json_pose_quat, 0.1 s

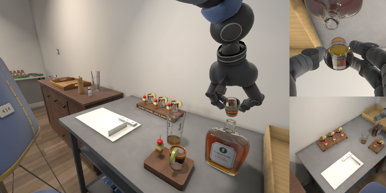R 937 -409 240, 53 21 -82, -37 93 1, 35, tips 0 -29 176, 15 28 178, -15 29 178. Base. Camera 529 -701 401, 31 90 -32, 95 -32 1
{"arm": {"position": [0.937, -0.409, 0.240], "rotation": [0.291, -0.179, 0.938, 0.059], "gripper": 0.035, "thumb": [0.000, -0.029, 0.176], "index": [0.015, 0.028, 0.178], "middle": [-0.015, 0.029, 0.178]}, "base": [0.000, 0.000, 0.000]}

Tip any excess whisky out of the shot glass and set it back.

{"arm": {"position": [0.926, -0.381, 0.247], "rotation": [0.252, -0.181, 0.949, 0.052], "gripper": 0.020, "thumb": [0.000, -0.021, 0.174], "index": [0.015, 0.021, 0.176], "middle": [-0.015, 0.021, 0.176]}}
